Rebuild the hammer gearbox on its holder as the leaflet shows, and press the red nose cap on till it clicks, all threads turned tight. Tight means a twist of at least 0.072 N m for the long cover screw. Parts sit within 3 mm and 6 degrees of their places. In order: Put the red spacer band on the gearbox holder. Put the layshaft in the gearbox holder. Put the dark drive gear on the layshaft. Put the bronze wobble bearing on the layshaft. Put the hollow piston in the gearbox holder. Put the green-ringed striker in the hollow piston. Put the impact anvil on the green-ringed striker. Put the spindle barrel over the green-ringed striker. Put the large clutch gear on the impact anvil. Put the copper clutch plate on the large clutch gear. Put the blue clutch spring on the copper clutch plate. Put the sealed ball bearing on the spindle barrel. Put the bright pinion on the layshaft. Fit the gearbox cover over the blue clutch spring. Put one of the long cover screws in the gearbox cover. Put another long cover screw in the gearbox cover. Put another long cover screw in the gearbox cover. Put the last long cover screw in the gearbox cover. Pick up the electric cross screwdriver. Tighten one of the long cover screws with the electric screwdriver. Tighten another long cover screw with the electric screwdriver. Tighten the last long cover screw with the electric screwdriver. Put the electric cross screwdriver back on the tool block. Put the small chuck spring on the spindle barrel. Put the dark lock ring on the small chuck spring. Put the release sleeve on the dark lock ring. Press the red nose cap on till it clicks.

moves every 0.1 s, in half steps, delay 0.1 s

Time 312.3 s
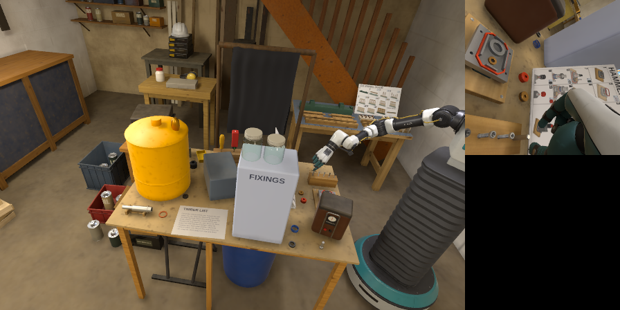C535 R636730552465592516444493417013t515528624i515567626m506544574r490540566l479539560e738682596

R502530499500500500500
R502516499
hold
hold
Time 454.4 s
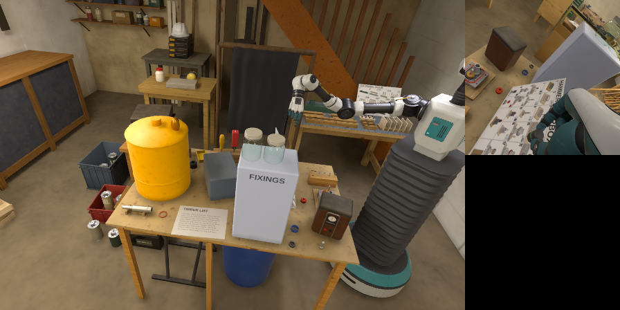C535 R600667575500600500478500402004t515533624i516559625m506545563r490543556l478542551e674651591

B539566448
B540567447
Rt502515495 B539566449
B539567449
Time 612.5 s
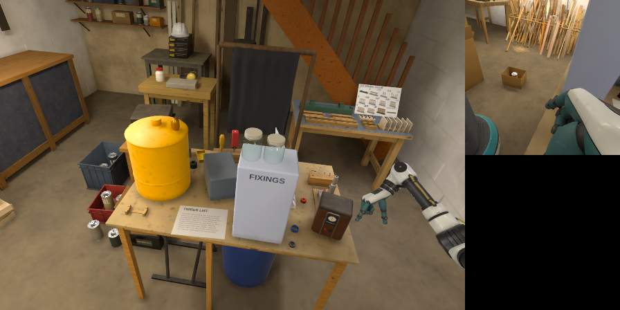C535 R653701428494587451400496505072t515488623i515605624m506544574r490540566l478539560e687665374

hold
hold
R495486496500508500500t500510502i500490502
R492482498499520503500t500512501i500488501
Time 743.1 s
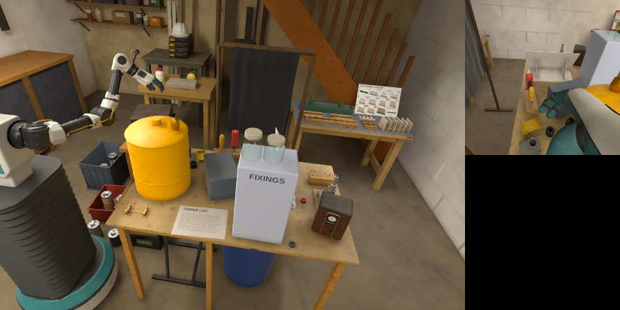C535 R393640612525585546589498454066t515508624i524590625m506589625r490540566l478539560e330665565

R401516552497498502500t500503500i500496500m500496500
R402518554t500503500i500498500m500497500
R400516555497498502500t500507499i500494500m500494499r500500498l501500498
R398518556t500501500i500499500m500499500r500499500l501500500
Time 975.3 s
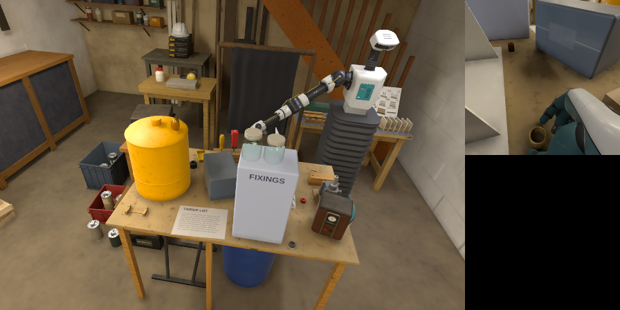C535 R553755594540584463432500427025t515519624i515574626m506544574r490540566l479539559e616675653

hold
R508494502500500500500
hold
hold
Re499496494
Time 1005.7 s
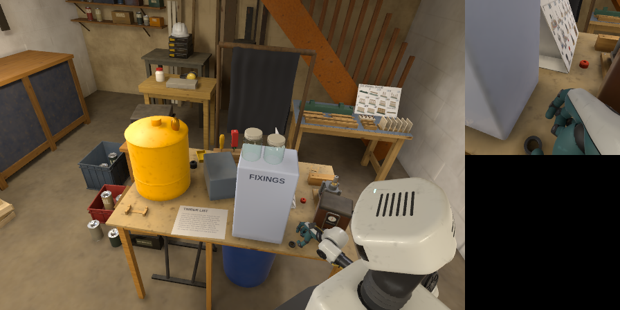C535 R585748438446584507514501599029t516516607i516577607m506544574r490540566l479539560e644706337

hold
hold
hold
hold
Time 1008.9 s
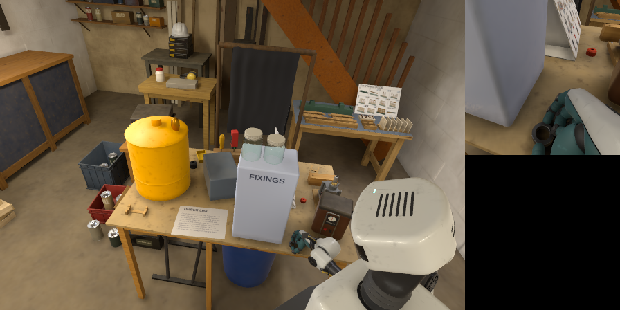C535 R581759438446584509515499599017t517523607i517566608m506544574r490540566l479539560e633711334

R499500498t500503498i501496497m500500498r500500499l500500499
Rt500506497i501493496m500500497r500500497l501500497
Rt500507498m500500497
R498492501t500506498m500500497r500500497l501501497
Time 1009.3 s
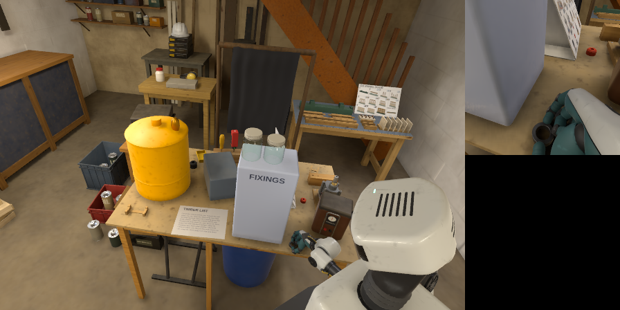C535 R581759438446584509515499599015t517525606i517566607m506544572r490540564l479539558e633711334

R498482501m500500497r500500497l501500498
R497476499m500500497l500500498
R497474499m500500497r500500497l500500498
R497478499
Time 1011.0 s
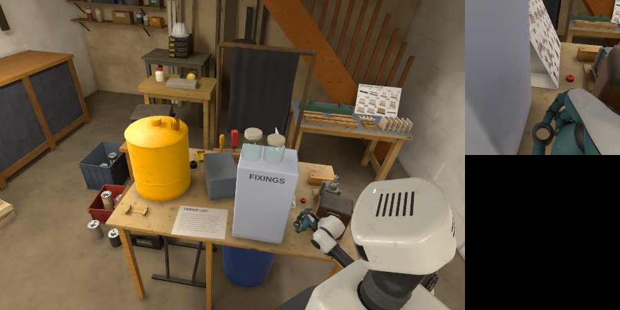C535 R583728445448584518532500595015t517525607i517567608m506545563r490542556l478542551e639707344

R525402546500520500500
R538416556499520498500
R555436565499518498500
R567456569500514500500
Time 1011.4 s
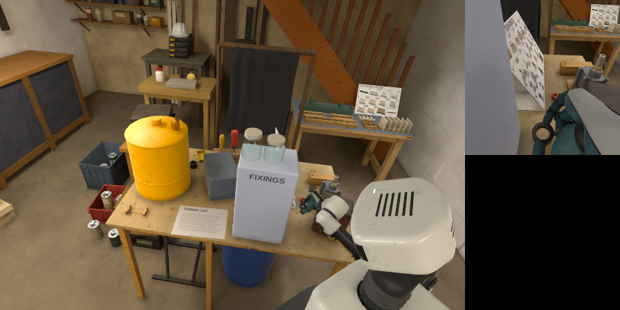C535 R589708455452584525546500589015t517525607i517567608m506545563r490542556l478542551e644700359

R574476573502510499500
R578490572502508499500
R580498571500508500500
R580502571500508500500
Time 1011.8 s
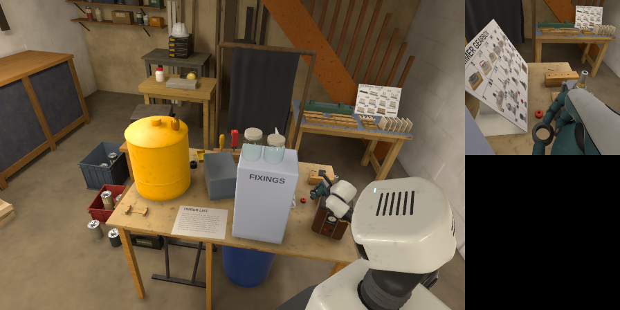C535 R604703470454584529553500585015t517525607i517567608m506545563r490542556l478542551e657684370

R580504571502508499500
R580506571502508499500
R581506573502506499500
R580506571502506499500
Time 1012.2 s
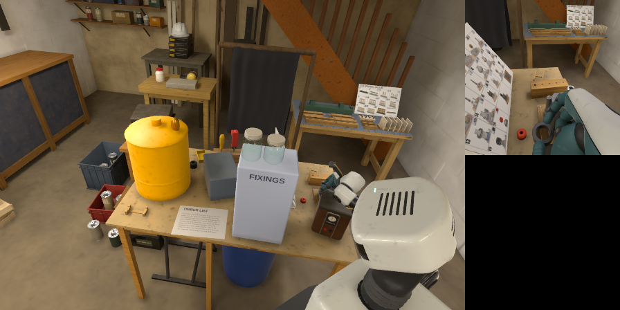C535 R621704486456584531558500582015t517525607i517567608m506545563r490542556l478542551e658678375

R580504571502508499500
R576506569502508499500
R562504556
R545504541499504498500
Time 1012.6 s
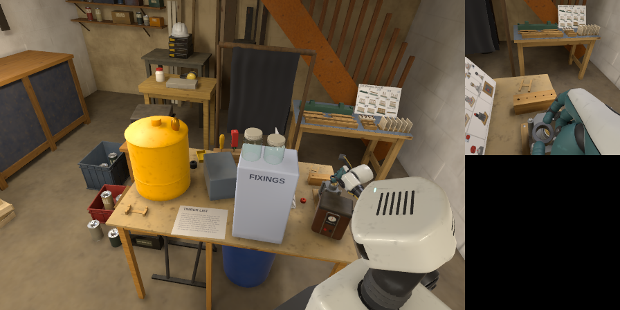C535 R639706501457584534561500579015t517525607i517567608m506545563r490542556l478542551e650678384

R521502520
hold
R498498497
R497496495502500499500
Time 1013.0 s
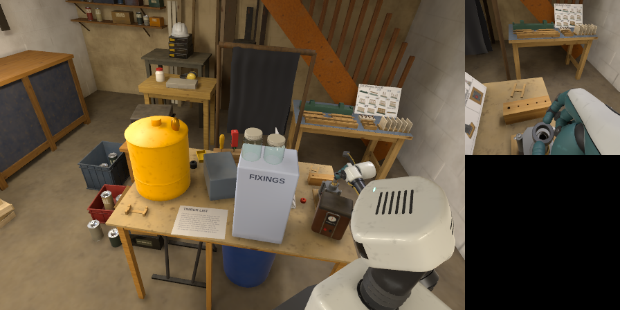C535 R645707508458584534563500578015t517525607i517567608m506545563r490542556l478542551e644677390

hold
R498496497
hold
hold
R499494494
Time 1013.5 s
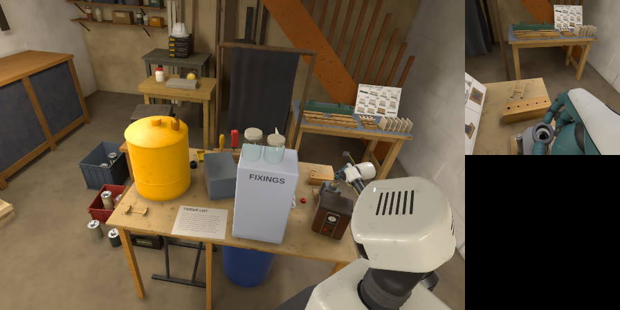C535 R645707507458584534563500578015t517525607i517567608m506545563r490542556l478542551e644677390

hold
hold
hold
R499496498502500499500
R499500498
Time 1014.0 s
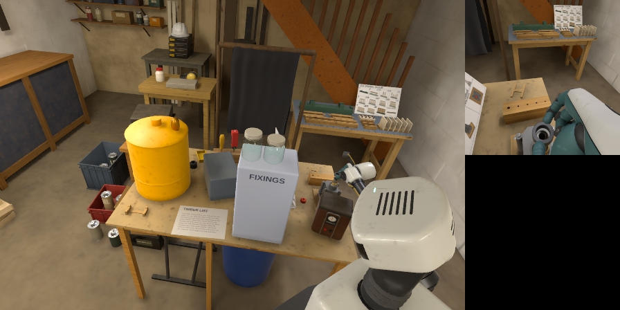C535 R645707507458584534563500578015t517525607i517567608m506545563r490542556l478542551e644677390

R499502498502492499500
R499502498502484499500
R501500497502482499500
R501500497500482500500
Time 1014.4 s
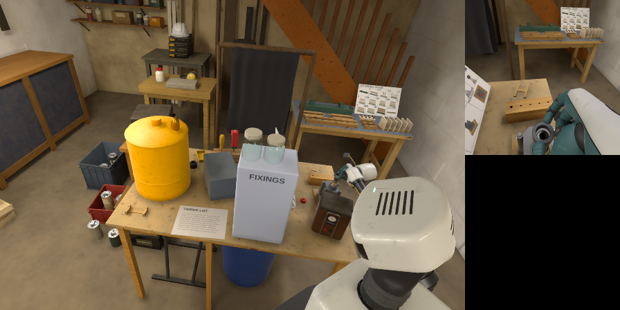C535 R645708507456584532557498582015t517525607i517567608m506545563r490542556l478542551e644677390

R500500496500480500500
R498500497500480500500
R498500497500482500500
R498498497500482500500
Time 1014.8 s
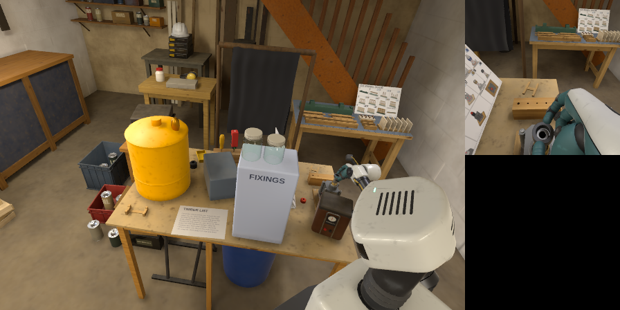C535 R645709507452584526545498589015t517525607i517567608m506545563r490542556l478542551e645674392

R501498497500482500500
R500500496500482500500
R497498495500488500500
hold
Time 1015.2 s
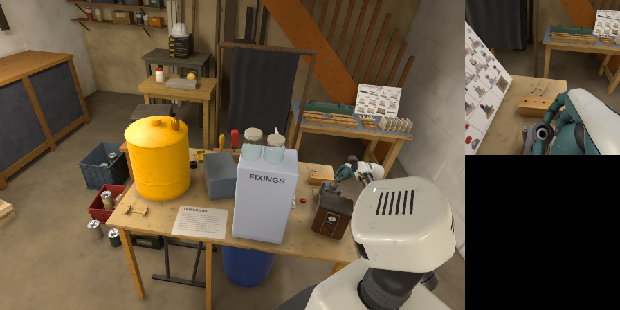C535 R645710507449584519533499594015t517525607i517567608m506545563r490542556l478542551e643671395

hold
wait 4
R499496494
hold
hold
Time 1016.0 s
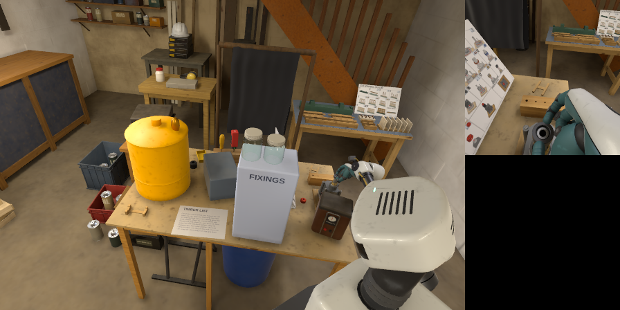C535 R645710507449584519532499595015t517525607i517567608m506545563r490542556l478542551e643670395

hold
R497508495
R497524495
R497532495
R500528496
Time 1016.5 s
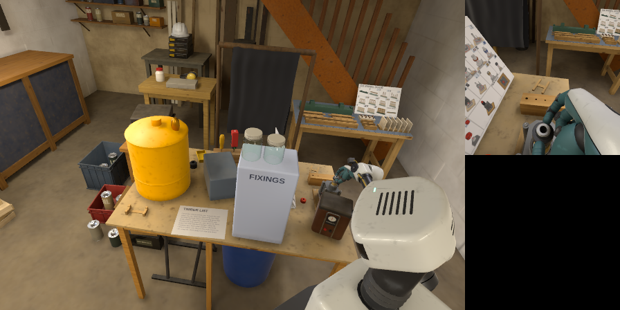C535 R645714507449584519532499595015t517525607i517567608m506545563r490542556l478542551e642671396

R499516494
hold
hold
hold
R499496494t500503499i501496498
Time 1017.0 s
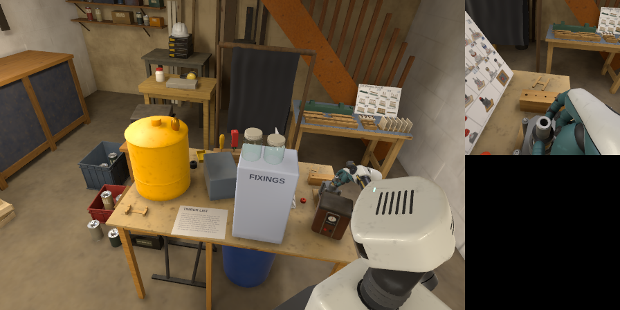C535 R645717507449584519532499595015t517525607i517567608m506545563r490542556l478542551e640671396

R501494495t501500500i500499500
R505494492t500498500i500502500
R507490491t499495501i499504500
R507476491t498492501i499509499m500499503r500499502l500499501
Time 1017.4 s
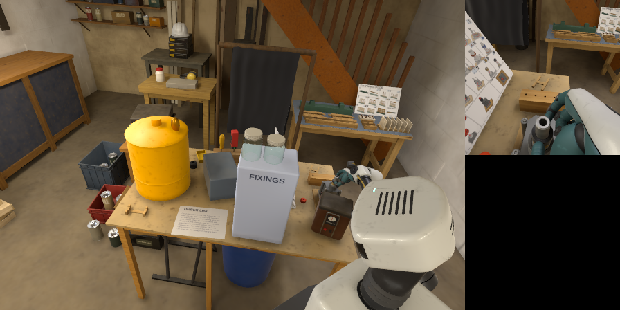C535 R646717507449584519532499595018t518524607i517568608m506545563r490542556l478542551e640671396

R505456492t499495499m500500506r501497503l501497503
R503434493i500504500m500499507r500499506l500499504
R499416494m500500506r500500504l500499503
R494400490494496501500m500500505r500500503l501499505
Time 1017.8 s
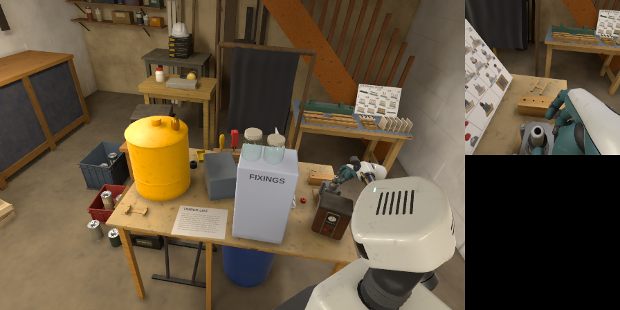C535 R647708507449584519533498595027t516518606i516576608m506544570r490540561l478540554e644670395

R490392483486490504500r500500502
R485388479480486502500m500500502r500500502l501500504
R483388475480484498500r500500502
R483388471481482492500r500500502
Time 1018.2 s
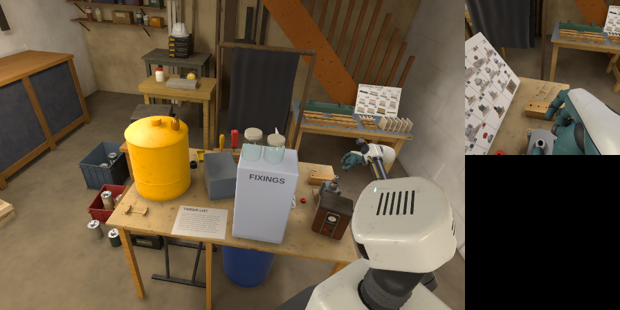C535 R645686503447585507526508596027t516518606i517576608m506544574r490540564l479539559e645662398

R483388468486478488500r500500502
R483388468490478483500
R482388469494478478500
R481384472499478475500
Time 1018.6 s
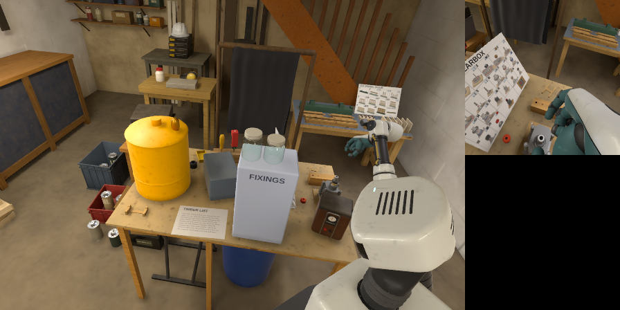C535 R643664498456589492514515598027t516518606i517576608m506544574r490540566l479539560e638650406

R481384472501478474500
R481386472505480474500
R479388473507482473500
R479386473510484473500
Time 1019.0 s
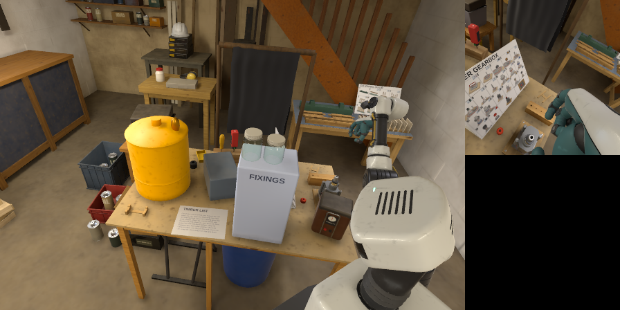C535 R640641493475596489502512599027t516518606i517576608m506544574r490540566l479539560e628637411

R479388473511484475500
R480388470511484475500
R480388470513484476500
R479388468516486476500
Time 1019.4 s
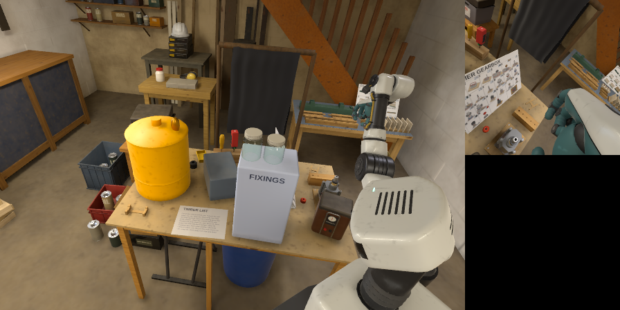C535 R637618488493600495492504600027t516518606i517576608m506544574r490540566l479539560e619623413

R480390466516486476500
R481390465516486476500
R480392463517488478500
R481392460517488478500
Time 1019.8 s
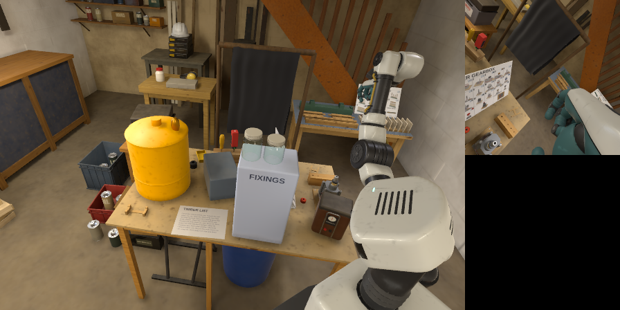C535 R634596482510599507482494598027t516518606i517576608m506544574r490540566l479539560e611609411

R480394458519486477500
R482394457520486479500
R482394455522488478500
R483396452522488478500
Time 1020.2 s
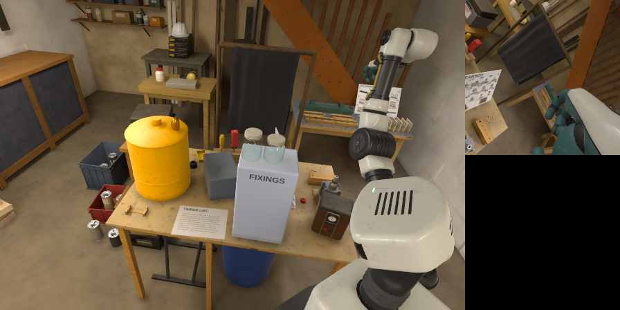C535 R631574475524595523471485594027t516518606i517576608m506544574r490540566l479539560e605597407

R481400453520488479500
R485416460518490483500
R489436469513492487500
R494466482508496493500
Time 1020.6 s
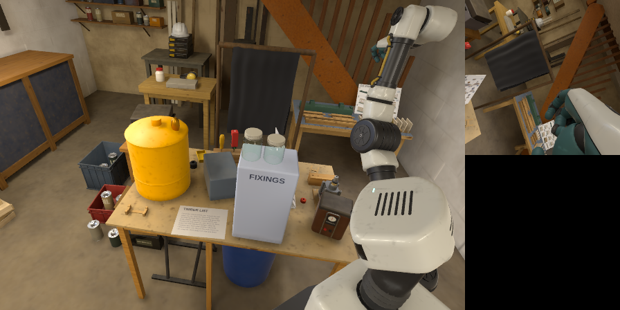C535 R628555467534586538461477589027t516518606i517576608m506544574r490540566l479539560e600586401

hold
hold
hold
hold
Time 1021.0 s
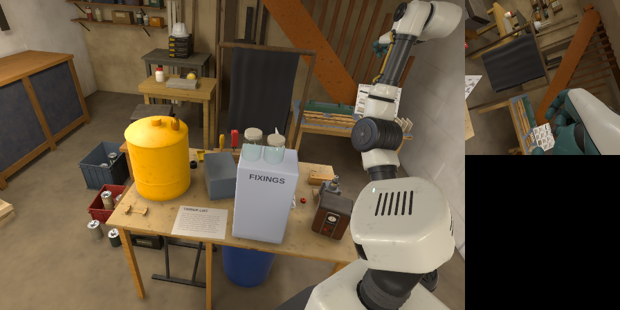C535 R628552466535585540460475588027t516518606i517576608m506544574r490540566l479539560e599584399

hold
hold
Rt500499504i500503505m500500504
Rt502492512i501512514m499505523
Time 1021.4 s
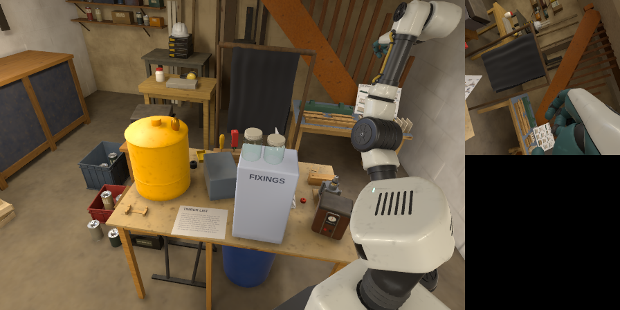C535 R628552466535585540460475588027t516518606i517576608m506544574r490540566l479539560e599584399

Rt500482517i504523516m499528544
Rt498474512i505523509m500552543
Rt500479505i505512503m501554526
Rt499489500i504504500m502533506
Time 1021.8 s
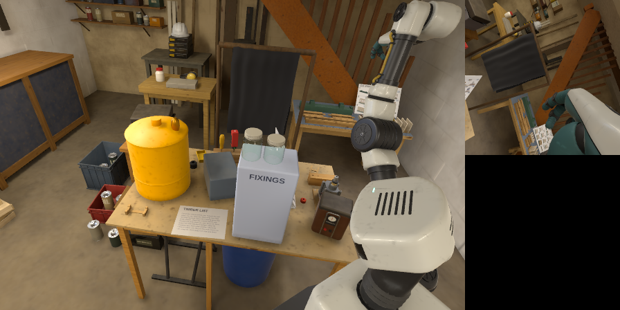C535 R628553466535585540460475588081t516495624i521602625m505581623r490540566l479539560e599584399

Rt499496499i502503500m501516500
hold
hold
B502501501
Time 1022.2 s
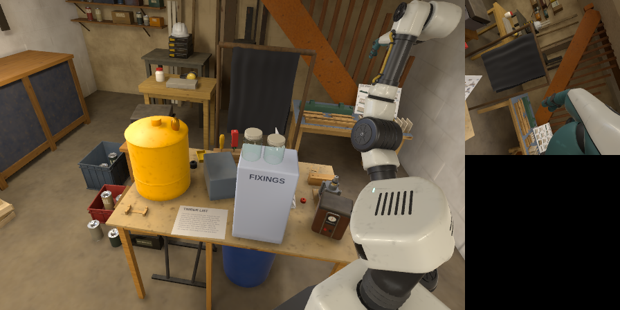C535 R628552466535585540460475588096t515488623i523605624m506606625r490540566l479539560e599584399

B505502502
B509504503
B513505504
B517507505
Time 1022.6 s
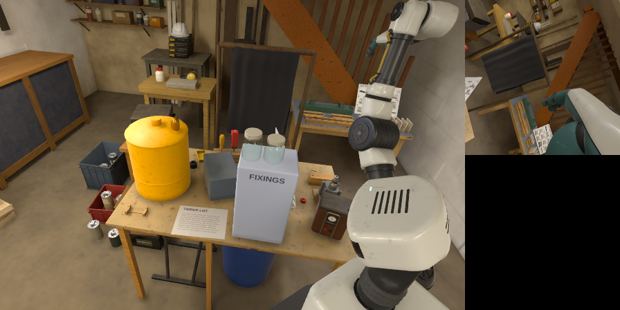C535 R625552468535585540459475588096t515488623i523606624m506606625r490540566l479539560e597584401

B521508506
B524510507
B528511508
B531513509
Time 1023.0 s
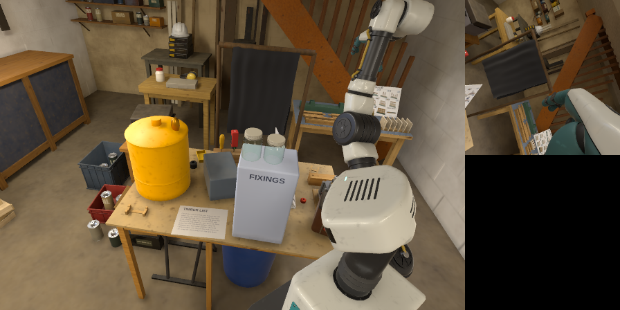C535 R614552475534585541458475587096t515488623i523606624m506606625r490540566l479539560e588584407

B534514510
B537515512
B539516512
B542518513
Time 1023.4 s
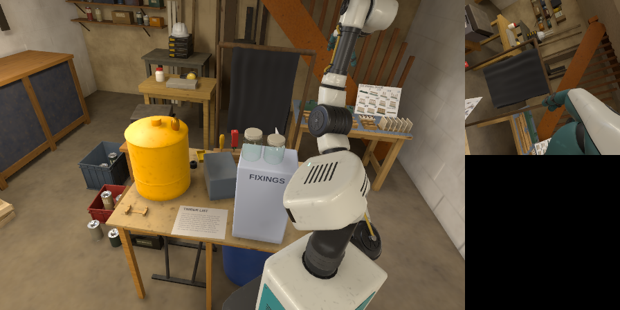C535 R595552487533585542455475586096t515488623i523606624m506606625r490540566l479539560e572584417

B544518513
B545519514
B546520515
B548520515
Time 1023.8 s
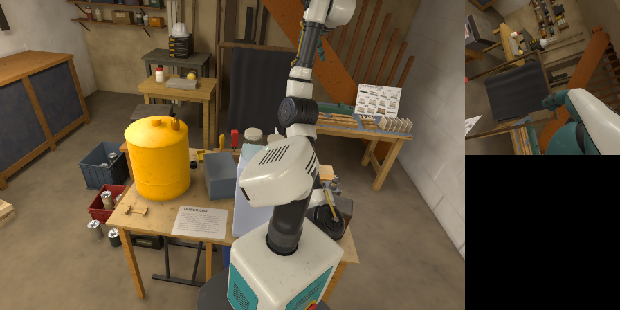C535 R571553501531585543451475584096t515488623i523606624m506606625r490540566l479539560e552584429

B550520515
B551521515
B552522516
B551521516
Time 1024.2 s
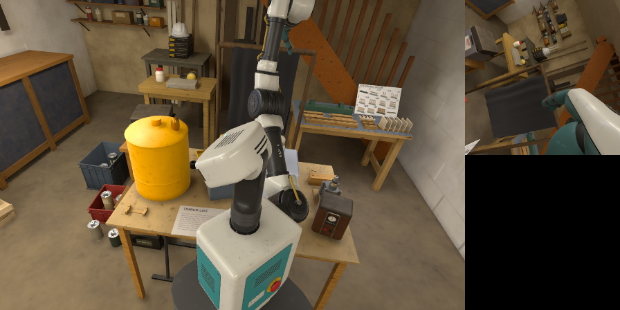C535 R544552515529585544448475582096t515488623i523606624m506606625r490540566l479539560e528584443

B551521516
B550521515
B550521515
B549520515
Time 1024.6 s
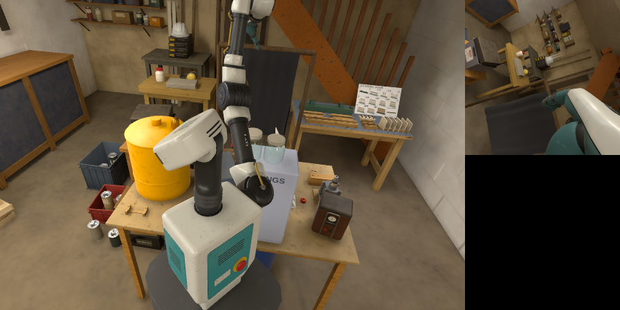C535 R515552528527585545444476579096t515488623i523606624m506606625r490540566l479539560e503584455

B548520515
B546519514
B543518513
B542518513
